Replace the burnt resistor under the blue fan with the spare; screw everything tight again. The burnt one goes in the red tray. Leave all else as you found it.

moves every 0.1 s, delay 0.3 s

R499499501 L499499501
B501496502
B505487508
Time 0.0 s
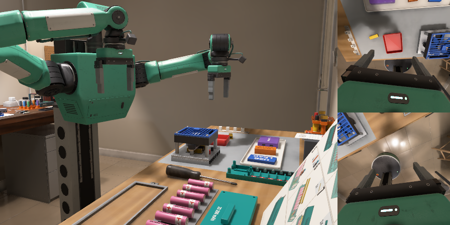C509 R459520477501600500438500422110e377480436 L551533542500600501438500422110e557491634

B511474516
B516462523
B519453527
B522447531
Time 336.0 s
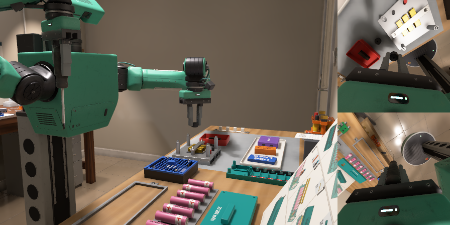C509 R436505428500600500429500570029e359479384 L523555516500600500409500458023e538518606

L494503463499468499500
L496507476499479499500
L498506489499490500500
L499501498499497500500
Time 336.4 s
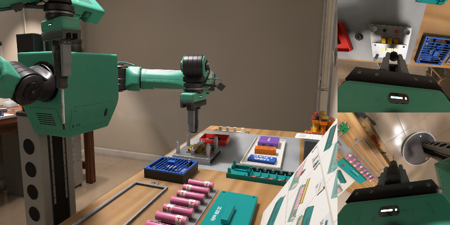C509 R436506428500600500429500570029e359479384 L520555490499600501457500410023e539518579

hold
L500499502
hold
hold
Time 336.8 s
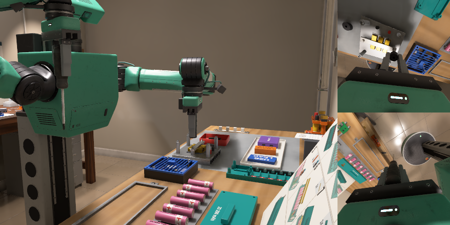C509 R436506428500600500429500570029e359479384 L519557483500600500476500403023e539519573

hold
Re500496499 L499509501e498502500
L499517502
L499518502
L500514502
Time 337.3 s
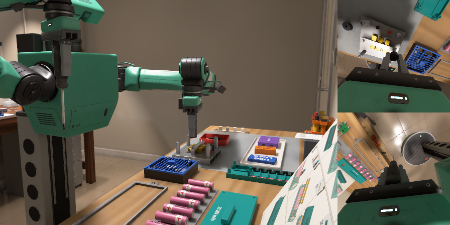C509 R436506428500600500429500570029e359479384 L519557483500600500476500403023e539519573

L500509501
L499506501
L499503501
hold
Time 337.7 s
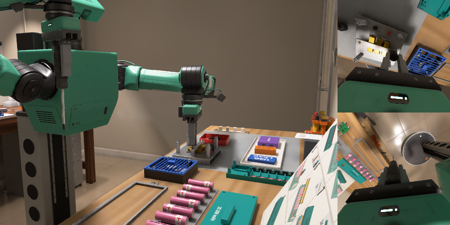C509 R436506428500600500429500570029e359478384 L519565483500600500475500403023e538522574

hold
L499501501500524500500
L499501501500548500500
L499501501500558500500e501494501
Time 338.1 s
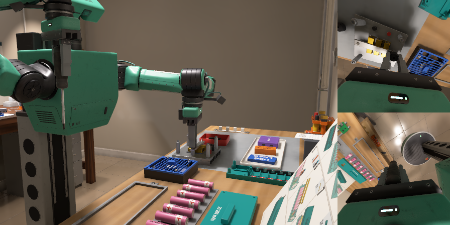C509 R436506428500600500429500570029e359478384 L519566483500600500476500403022e538523574

L499500501500558500500
L499500501500558500500
L499500501500558500500
L499500501500559500500
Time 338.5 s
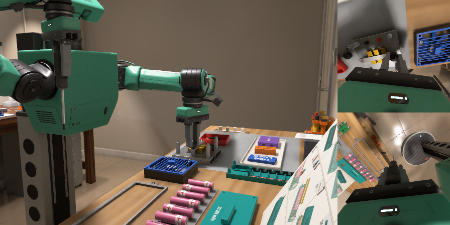C509 R436506428500600500429500570029e359478384 L519566483500600500420500440022e538521574

L499500501500559500500e500496499
L499500501500558500500
L499500501499558499500
L499500501499558499500e500497499
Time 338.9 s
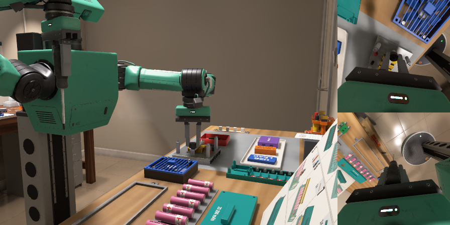C509 R436506428500600500429500570029e359478384 L519566483500600500403500522022e539520574

L499500501500558500500
L499500501500558500500
L499500501499557500500e500498499
L499500501499558500500
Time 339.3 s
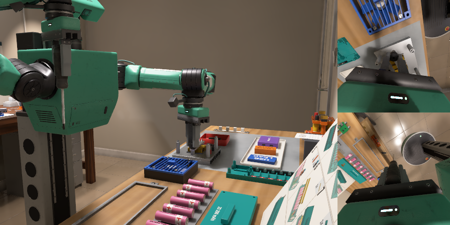C509 R436506428500600500429500570029e359477384 L519566483500600500465499594022e539518574

L499500501500558500500
L499500501500558500500e500498499
L499500501499554500500
L499500501499534500500
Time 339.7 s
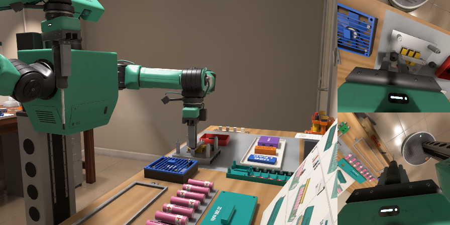C509 R436506428500600500429500570029e359478384 L519566483500600501539500592022e539517574

L499500501500512500513
hold
hold
L500499501499499500500
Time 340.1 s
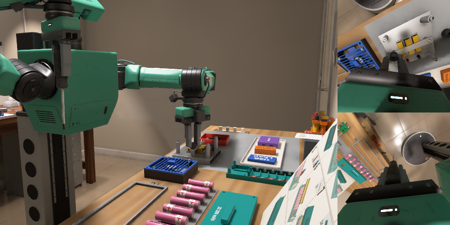C509 R436506428500600500429500570029e359478384 L519566483500600501586500552022e539516574

L500499501499495500500
L500499501500475500500e500499499
L499499501500453500500
L499499501500443500500
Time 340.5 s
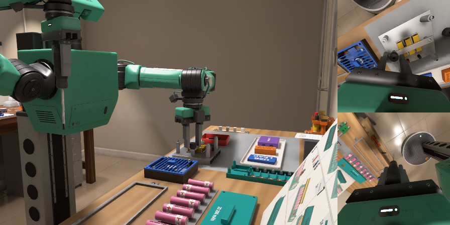C509 R436506428500600500429500570029e359478384 L519567483500600500585500552035e539517574

L500499502500441500500e500501500
L500499502500441500500
L499499501500441500500
L499499501500440500500
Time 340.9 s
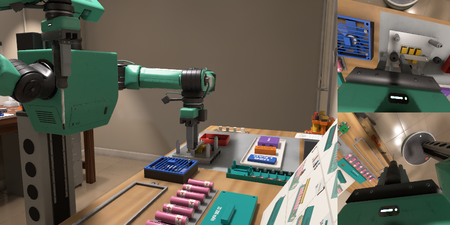C509 R436506428500600500429500570029e359478384 L519567483500600500532500595035e539517574

L500499501500440500500
L500499502500441500500e500501500
L500500501500441500500
L499499501500440500500
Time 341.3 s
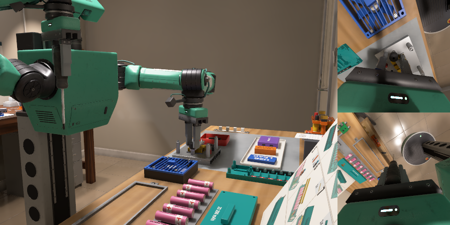C509 R436506428500600500429500570029e359478384 L519566483500600500446500584035e539518574

L499499501500441500500
L500499501500441500500e500503501
L500500502500441500500
L499499502500440500500
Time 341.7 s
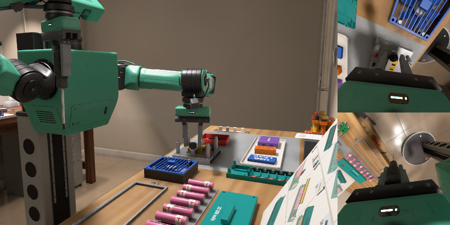C509 R436506428500600500429500570029e359478384 L519566483500600500400500499035e538520574

L499499501500441500500
L500499501499440500500e499503498
L500500501499441500500
L499499502500441500500
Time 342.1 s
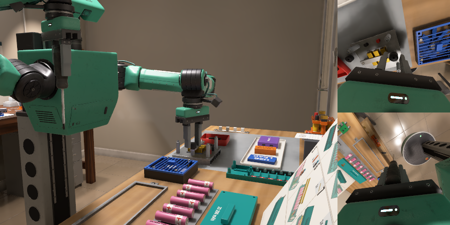C509 R436506428500600500429500570029e359478384 L519566483500600500438500422035e538522574

L499499502500440501500e499506498
L500499501500440500500
L500500501500444500500
L499499501499461500500e499503498
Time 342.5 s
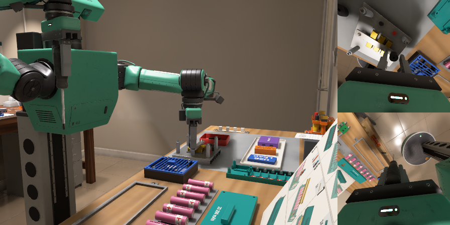C509 R436506428500600500429500570029e359478384 L519566483500600500523500403035e538524574

L500499501499478500500
L500499502500486500500
L499500502500488500500
L499499501500489500500
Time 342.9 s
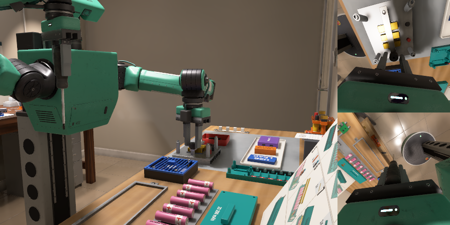C509 R436506428500600500429500570029e359477384 L519566483500600500574500433035e538526574

L500499501500488500500
L500499501500488500500
L499500501500488500500
L498499500500489499500e493529492
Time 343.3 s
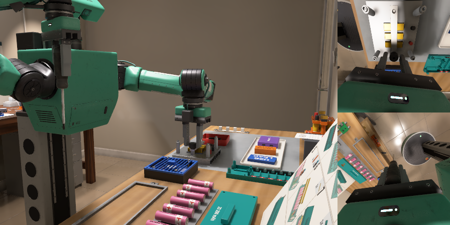C509 R436506428500600500429500570029e359477384 L519566483500600500585500448035e538526573

L499499501500490500500e485555488
Le487542491
L501500503500498500465
hold
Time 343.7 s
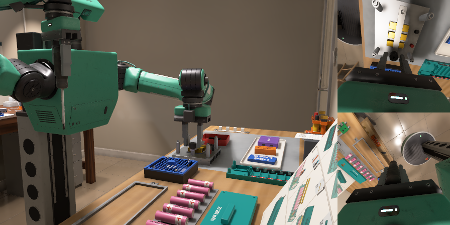C509 R436506428500600500429500570029e359478384 L519566483500600500592500462035e536531572

hold
L499499501
L499499501500510500500e504488502
L499499501500533500500e513459508
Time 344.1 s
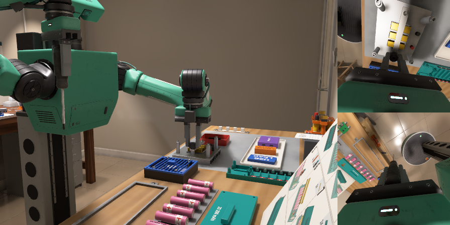C509 R436506428500600500429500570029e359478384 L519566483500600500594500465023e533542570

L499499501500552499500e514451510
L499499501500558500500
L499499501500559500500e502489501
L499499501499559500500
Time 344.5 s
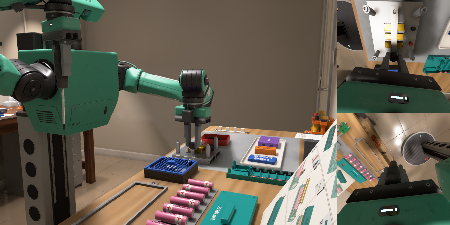C509 R436506428500600500429500570029e359478384 L519567483500600500578500437023e536534572

L499499501500559500500
L499499501500560500500e501493500
L499499501499559500500
L499499501500560500500
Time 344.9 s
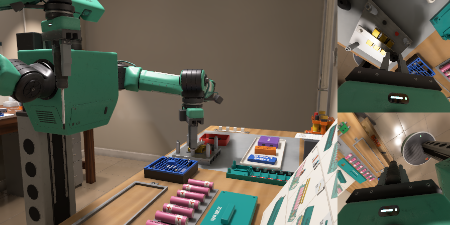C509 R436506428500600500429500570029e359478384 L519567483500600500488500401023e538525573

L499499501500559500500
L499499501500560500500e501494501
L499499502500560500500
L499499502500560500500
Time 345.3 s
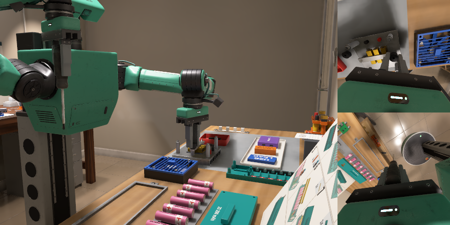C509 R436506428500600500429500570029e359478384 L519567483500600500421500438023e538523574

L499499502500559500500
L500499501500559500500e501494501
L500499501500560500500
L500499501500560500500
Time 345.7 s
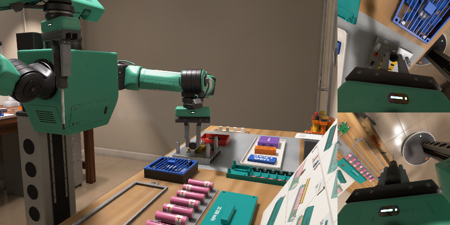C509 R436506428500600500429500570029e359478384 L519567483500600500406500533023e538521574

L500499501500559500500
L500499501500559500500
L500499501500559500500e500496499
L500499501500560500500
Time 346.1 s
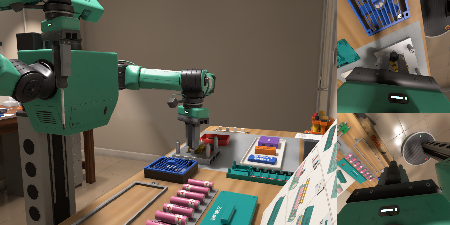C509 R436506428500600500429500570029e359478384 L519567483500600500457500590023e539519574

L500499501500560500500
L500499501499559500500e500497499
L500499501499550499500
L500499501500527499500
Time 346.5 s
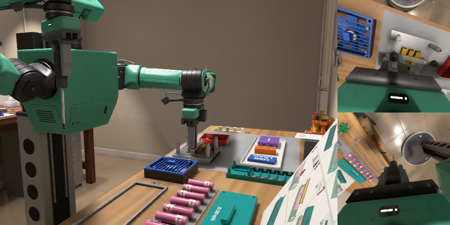C509 R436506428500600500429500570029e359477384 L519567483500600500544500590023e539518574

L499499501500508500512
hold
hold
hold
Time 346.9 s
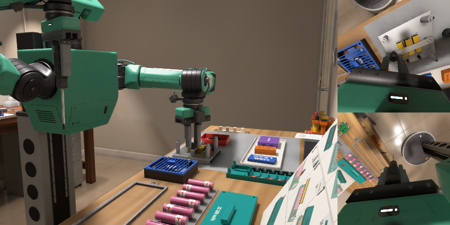C509 R436506428500600500429500570029e359477384 L519567483500600500586500551035e539517574

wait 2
L500499502500475500500
L500499501500450500500e500501499
L500499501500442500500
L499499501500441500500
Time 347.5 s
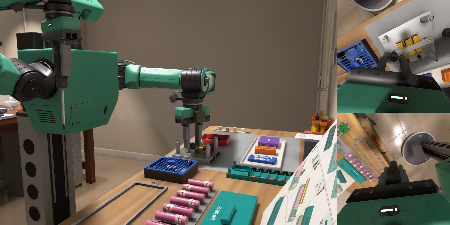C509 R436506428500600500429500570029e359477384 L519567483500600500583500556035e539517574

L499499502500440500500
L499499502500441500500e500502501
L500499501500441500500
L500499501500441500500
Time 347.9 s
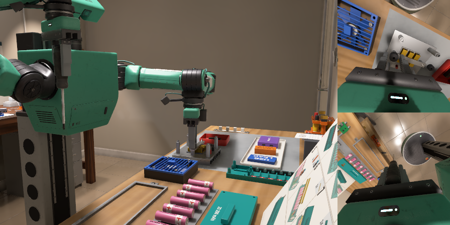C509 R436506428500600500429500570029e359478384 L519567483500600500510500600035e539518574

L500499501500441500500
L500499501500441500500e500502500
L499500501500441500500
L499499501500441500500
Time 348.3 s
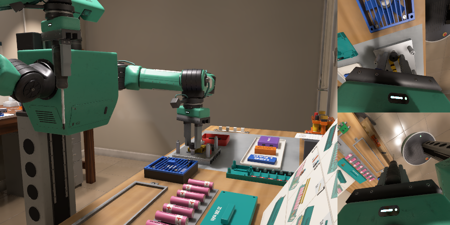C509 R436506428500600500429500570029e359478384 L519567483500600500421500562035e539520574

L499499501500440500500
L500499502500440500500
L500499502500441500500e499504499
L500499501500441500500
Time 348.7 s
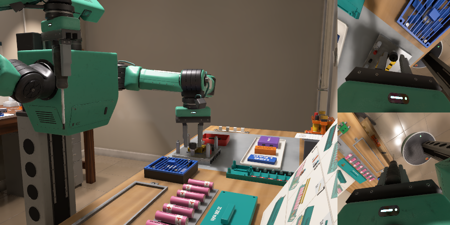C509 R436506428500600500429500570029e359478384 L519567483500600500401500489035e538521574

L499500501499440500500e499504498
L499500502499441500500
L500499502500441500500
L500499501500441501500e499505498
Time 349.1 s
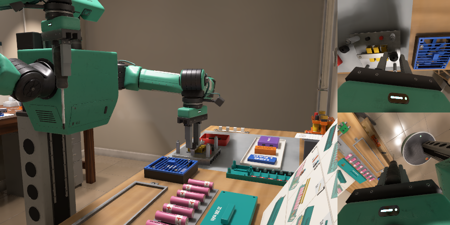C509 R436506428500600500429500570029e359477384 L519567483500600500448500415035e538524574

L499499501500441500500
L500499501500444500500
L499499501499459500500
L499499502499475500500
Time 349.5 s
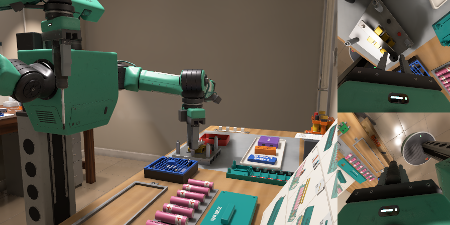C509 R436506428500600500429500570029e359478384 L519567483500600500544500410035e538526573

L500499502500483500500
L500500501500485500500
L499500501500485500500
L499499501500484500500
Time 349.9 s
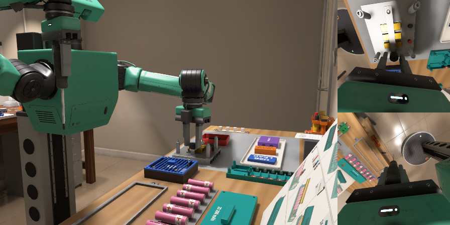C509 R436506428500600500429500570029e359478384 L519567484500600500580500440035e537529573

L499499500500485500500e493524492
L500499501500488500500e488541490
hold
L500500502500499500465e497509498
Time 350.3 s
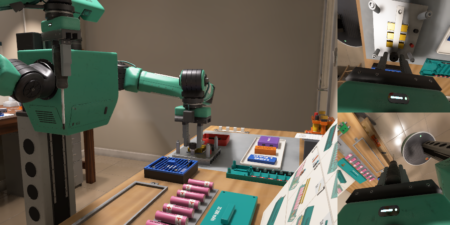C509 R436506428500600500429500570029e359478384 L519566483500600500591500458035e537530573

L499499502e499502499
Le499502499
hold
L499499501500514500500e506482503
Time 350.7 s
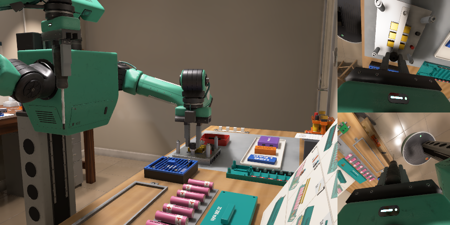C509 R436506428500600500429500570029e359478384 L519567483500600500594500465024e534541571

L499499501500537499500e511464507
L499499502500553499500e508471505
L499499502500559500500
L499499502500560500500e502491501
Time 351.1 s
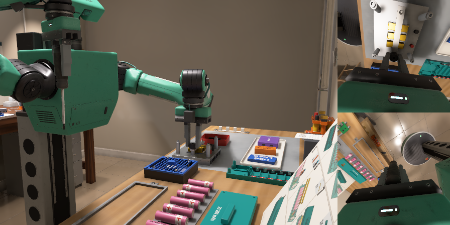C509 R436506428500600500429500570029e359478384 L519567483500600500587500450024e535538571

L499499501500560500500
L499499501500560500500
L499499502499559500500e502491502
L499499502499559500500
